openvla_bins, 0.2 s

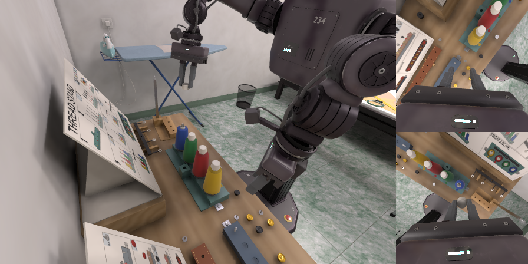R -40 -166 648, -14 89 43, -92 -29 28, 23. L 131 111 429, -29 68 67, 52 -48 71, 39. Base. Camera 539, 7 -80 -60

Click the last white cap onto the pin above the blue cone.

123 151 120 126 134 133 1 128 128 128 128 128 128 90 128 128 128
